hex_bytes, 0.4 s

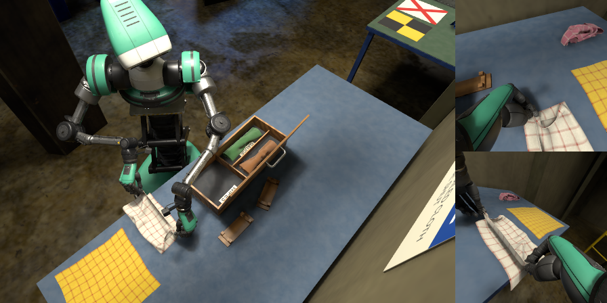R -371 1195 604, 28 93 -25, -30 -16 -94, 0, tips 15 43 124, 22 50 126, 7 51 126, -12 47 121, -28 49 110. L -185 1197 413, -51 85 -11, -71 -35 61, 0, tips 12 -53 121, 21 -44 123, 7 -56 127, -13 -47 122, -27 -49 110. Base. Camera 2069, 2 82 57, 100 -2 0

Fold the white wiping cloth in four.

80D78B87F79F7DA7C1FFF8008008008008008008008008008008008008008008007677CE8437977AB7AEFFF800800800800800800800800800800800800800800800800800800
